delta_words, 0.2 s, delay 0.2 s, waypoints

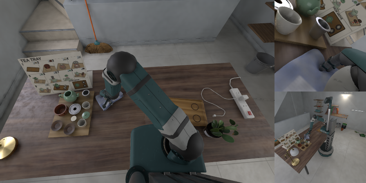R -238 823 405, 1 100 -1, -74 1 67, 96, tips 16 -10 124, 20 98 126, 3 110 124. Base. Head 0 60. Camera 848, 0 87 50, 100 0 0

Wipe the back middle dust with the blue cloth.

R right 37 down 3 near 67 tipnear 1 ccw 3 tipright 1t499498499i502493501m501496501 B500500500 E503499
